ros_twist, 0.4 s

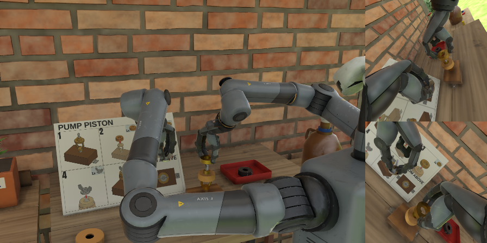R 495 131 993, 5 -1 -100, 100 0 5, 40, tips 17 16 124, 26 74 125, 6 72 124, -13 42 57. L 536 267 1011, 2 -5 -100, -47 88 -5, 12, tips 17 -33 123, 25 -62 124, 6 -61 124, -14 -43 56. Camera -346 724 1425, 82 -49 -29, -51 -86 1

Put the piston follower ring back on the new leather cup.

right_twist: {linear: {x: 0.003, y: 0.001, z: -0.058}, angular: {x: 0.00, y: 0.00, z: 0.00}}
right_gripper: {position: 0.026}
right_thumb: {thumb_x: 0.000, thumb_y: 0.000, thumb_z: 0.000}
right_index: {index_x: 0.000, index_y: 0.000, index_z: 0.000}
right_middle: {middle_x: 0.000, middle_y: 0.000, middle_z: 0.000}
right_ring: {ring_x: 0.000, ring_y: 0.000, ring_z: 0.000}
left_twist: {linear: {x: 0.000, y: 0.000, z: 0.000}, angular: {x: 0.00, y: 0.00, z: 0.00}}
left_gripper: {position: 0.000}
left_thumb: {thumb_x: -0.003, thumb_y: 0.000, thumb_z: -0.001}
left_index: {index_x: 0.000, index_y: 0.000, index_z: 0.000}
left_middle: {middle_x: 0.000, middle_y: 0.000, middle_z: 0.000}
left_ring: {ring_x: 0.000, ring_y: 0.000, ring_z: 0.000}
